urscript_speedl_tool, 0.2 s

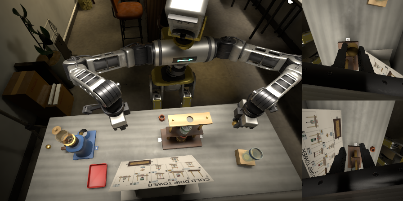R -127 553 229, 0 100 -1, -35 1 94, 32. L 387 661 271, 0 100 0, -19 0 -98, 25. Base. Camera 1705, -1 86 52, 100 2 0

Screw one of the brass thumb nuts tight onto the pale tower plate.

speedl(in_tool([0.000, 0.000, 0.000, 0.00, 0.00, 0.00]), a=5) # right
rq_move(182) # right
speedl(in_tool([-0.190, 0.013, -0.132, 0.00, 0.00, 0.00]), a=5) # left
rq_move(220) # left
set_base([0.000, 0.000, 0.00])
